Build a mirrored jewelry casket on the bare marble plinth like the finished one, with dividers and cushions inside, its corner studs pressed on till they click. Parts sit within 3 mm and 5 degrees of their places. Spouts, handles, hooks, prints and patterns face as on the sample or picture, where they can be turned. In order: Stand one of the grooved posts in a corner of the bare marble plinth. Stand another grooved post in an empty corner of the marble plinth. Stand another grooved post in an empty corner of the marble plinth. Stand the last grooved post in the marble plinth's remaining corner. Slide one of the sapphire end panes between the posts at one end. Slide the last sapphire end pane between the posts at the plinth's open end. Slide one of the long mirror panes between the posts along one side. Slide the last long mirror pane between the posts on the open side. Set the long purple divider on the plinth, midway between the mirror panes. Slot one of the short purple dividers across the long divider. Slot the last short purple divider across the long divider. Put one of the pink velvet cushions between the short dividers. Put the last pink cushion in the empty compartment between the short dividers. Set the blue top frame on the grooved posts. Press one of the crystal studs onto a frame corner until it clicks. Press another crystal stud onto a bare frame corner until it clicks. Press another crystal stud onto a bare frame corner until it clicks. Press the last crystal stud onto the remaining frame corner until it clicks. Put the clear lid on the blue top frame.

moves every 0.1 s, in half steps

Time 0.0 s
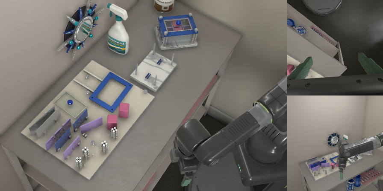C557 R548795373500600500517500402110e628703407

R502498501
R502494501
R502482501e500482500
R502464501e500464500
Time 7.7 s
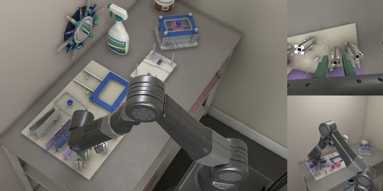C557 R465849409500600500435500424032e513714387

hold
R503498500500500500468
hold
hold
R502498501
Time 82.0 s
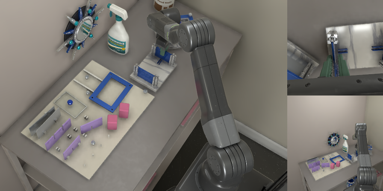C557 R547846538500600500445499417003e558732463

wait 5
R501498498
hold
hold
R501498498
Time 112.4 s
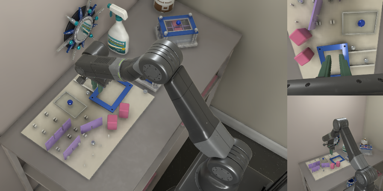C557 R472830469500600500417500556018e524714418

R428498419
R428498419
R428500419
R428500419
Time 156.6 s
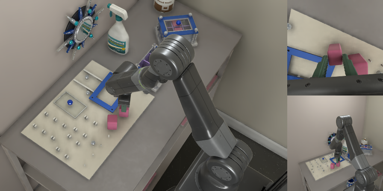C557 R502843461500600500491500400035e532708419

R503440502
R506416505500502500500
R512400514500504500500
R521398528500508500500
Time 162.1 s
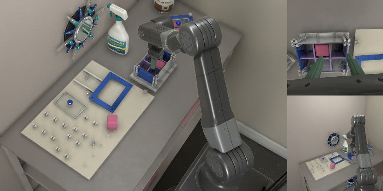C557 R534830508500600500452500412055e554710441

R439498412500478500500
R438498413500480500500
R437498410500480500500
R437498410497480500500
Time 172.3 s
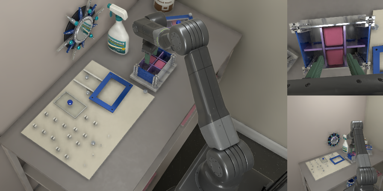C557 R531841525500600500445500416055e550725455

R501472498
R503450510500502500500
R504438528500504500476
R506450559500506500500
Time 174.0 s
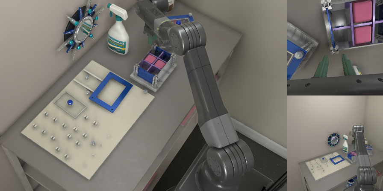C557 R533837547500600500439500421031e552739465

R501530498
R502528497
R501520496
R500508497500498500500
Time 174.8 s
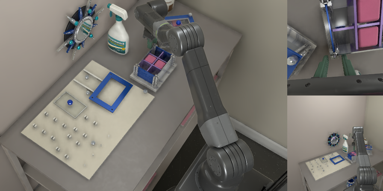C557 R533843547500600500440499420031e551742467

R501498498
hold
hold
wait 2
R500498497500494500500
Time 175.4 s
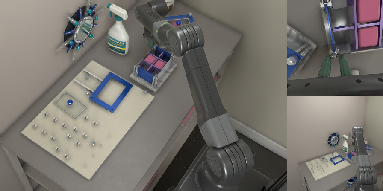C557 R533843547500600499440499420018e551742467

R500498497500488500512
R500498497503490500500
R500498497
R500498497500498500500
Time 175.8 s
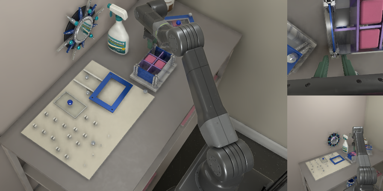C557 R533843547500600500445500417030e551742466

hold
hold
hold
R501486496
R501470496
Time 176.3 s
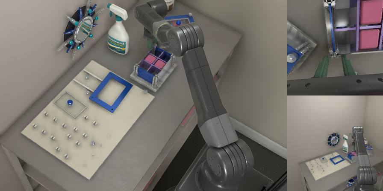C557 R533843547500600499445500416030e551741466

R498444493
R491430486502500501506
R471440458
R450464430502498501500
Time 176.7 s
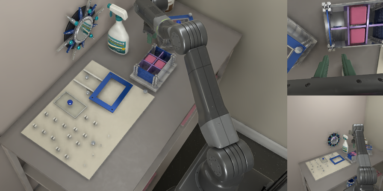C557 R530831543499600500445500417034e551733461

R439484414500498503500
R439494412502498504500
R439498412502498504500
R437498410503498502500
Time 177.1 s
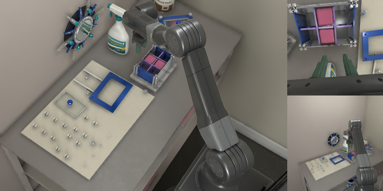C557 R517829525497600502446500416036e546722449

R437498410503498502500
R437498410502498504500
R438498413
R438498413500498503500
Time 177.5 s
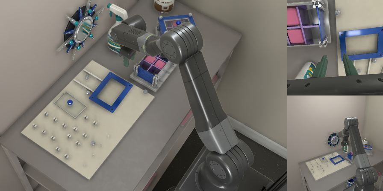C557 R504829506495600504447500415036e540715438

R436498412502496504500
R437496410
R439498412502498504500
R438504413
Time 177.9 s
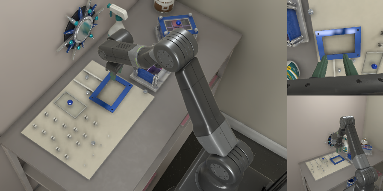C557 R490829488493600505449501414036e535710427

R441522418502498504500
R448544429
R466564449
R482572471
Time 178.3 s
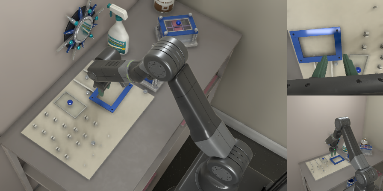C557 R479838473491599506450501414036e527713421

R496558489
R501536496
R501514498
R501504498
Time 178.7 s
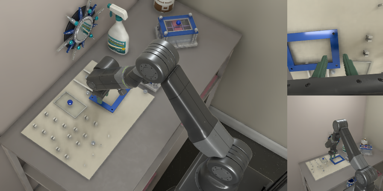C557 R478847471491599506450501414036e523718422

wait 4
R503498500
hold
R502498501
hold
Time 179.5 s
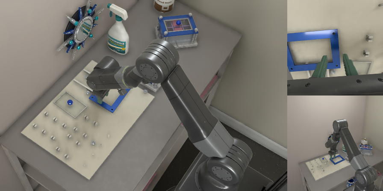C557 R478847472491599506450501414036e523718423

hold
hold
R502510497
R502524497499498502500
R501538498
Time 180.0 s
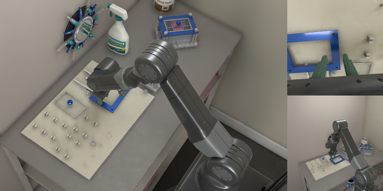C557 R479849471491599505450500413036e522719423

R497544500
R497540500
R497528500
R501514498
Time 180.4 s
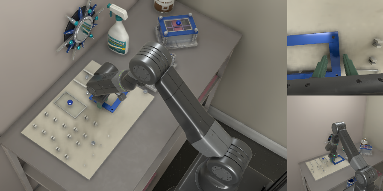C557 R478858472491599505450500413036e518725426

hold
hold
hold
R500498500499500502464
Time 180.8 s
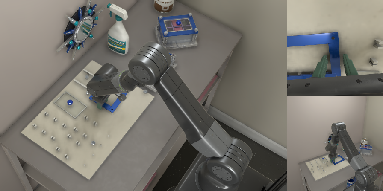C557 R478858472490599505450500413036e518725426

hold
hold
hold
hold
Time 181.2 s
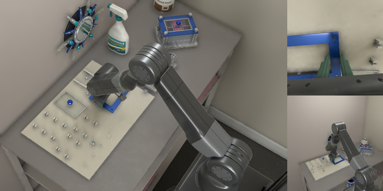C557 R478858472490599505450499413022e518725426

hold
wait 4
R503486500
R503468500
R504440501
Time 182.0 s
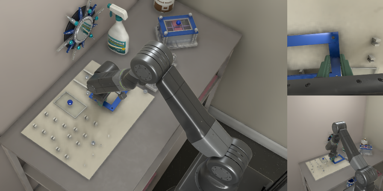C557 R478854472490599504450499413022e520723426

R508416503501500498500
R520402513
R536402522500502497500
R557416538498502496500
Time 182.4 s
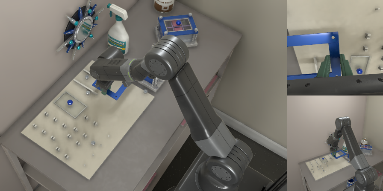C557 R483834475491599504450499414022e529712422

R571434548498502496500
R582458557496504495500
R589476562498504493500
R592490564498504493500
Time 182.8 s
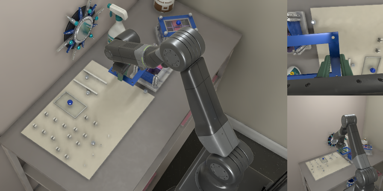C557 R501826488495600502448499415022e540707426

R594496565498504493500
R595498564498504493500
R590502560498502493500
R577520550496502495500
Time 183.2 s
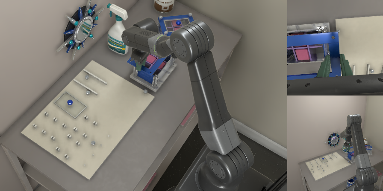C557 R520827502499600499446499416022e548709435

R558540539498502496500
R532542521
R511530506
R501514498
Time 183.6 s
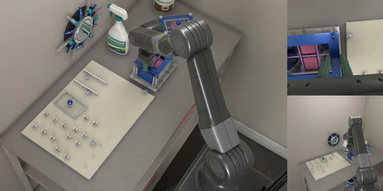C557 R526835506500600498445499416022e549713442

hold
hold
R500498497
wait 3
R499498494
hold
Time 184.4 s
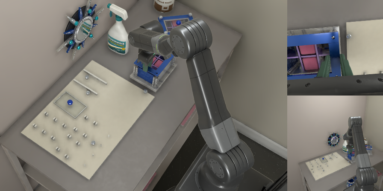C557 R526836506500600498445499416022e548714442

hold
hold
R501500498
R501502498502500501500
R500508497
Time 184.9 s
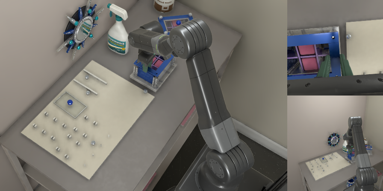C557 R526836506500600499445499416022e548714443

R500514497
R501518496
R502516497
R501510498
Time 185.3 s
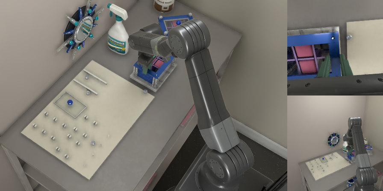C557 R526840506499600499445499416022e547716444

hold
hold
R500500497500500500513
hold
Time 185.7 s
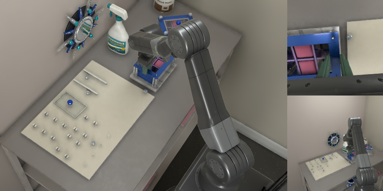C557 R526840506499600499445499416022e547716444

hold
hold
hold
hold
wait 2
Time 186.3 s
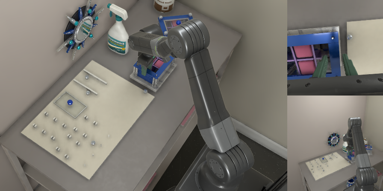C557 R526840506499600499445499416035e547716444

R502486497
R502474497500498500496
R500468493500488500500
R500472490500478500500
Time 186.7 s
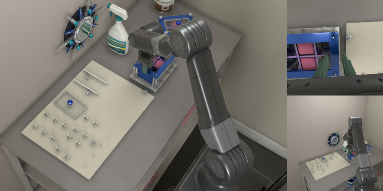C557 R526836505499600499450498413031e548714442

R501482486500470500500
R499492484500464500500
R499498484502462501500
R500498483502462501500
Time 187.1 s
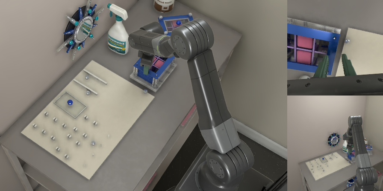C557 R526834502499600499474499403031e549712440

R502498481501462498500
R500498483501462498500
R499500484500462500500
R500500483500462500500
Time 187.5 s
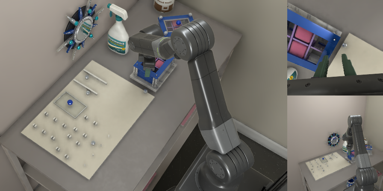C557 R526834499500600499503499400031e549710438

R500498483500462500500
R500498483500462500500
R500498483502462501500
R500498483502462501500
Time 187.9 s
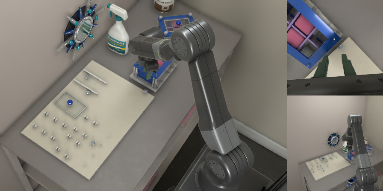C557 R526834496500600500531500405031e549709436

R502498484500462500500
R502498484500462500500
R499498484500464500500
R499502484500464500500
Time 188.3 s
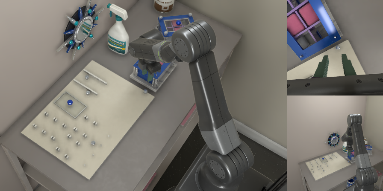C557 R526834493500600500556500417031e549708435

R500516483500462500500
R500534483500464500500
R500558487500474500500
R500574493500484500500
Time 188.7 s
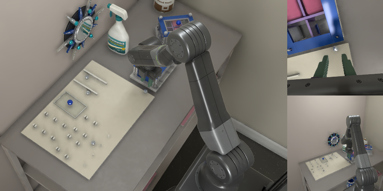C557 R526844491500600499573499432031e546711437

R501562496
R502538497
R502516497502500501500
R501504498
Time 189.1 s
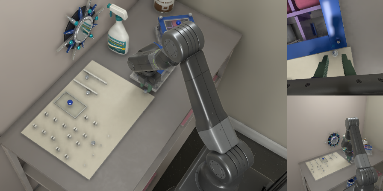C557 R526851490500600500575500433031e543716441

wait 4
R501498498
hold
hold
R501506498
R501514498
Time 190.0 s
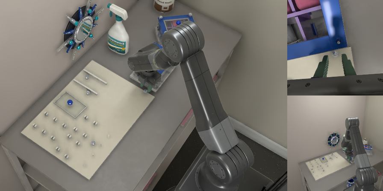C557 R526852490500600500574500433031e542716441

R501526498
R501532498
R500530497
R500520497
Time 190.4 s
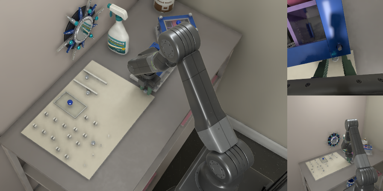C557 R526858491500600500574500433031e540720444

R501510498
hold
hold
hold
R500498497500500500469
